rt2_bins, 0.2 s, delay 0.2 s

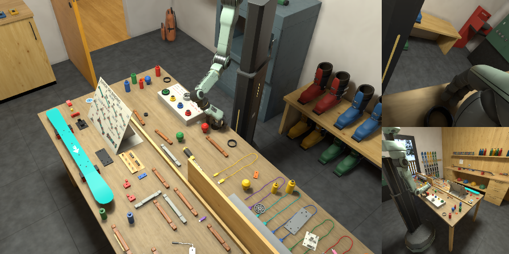R -66 349 844, 0 0 -100, -95 -33 0, 75, tips 20 9 149, 31 103 150, 8 104 150, -13 48 80. Base. Camera -771 1651 2298, 40 -58 -71, -82 -57 0

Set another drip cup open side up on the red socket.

0 128 128 128 128 128 128 96 128 131 128 128 127 128 128 126 128 128 128 128 128 128 128
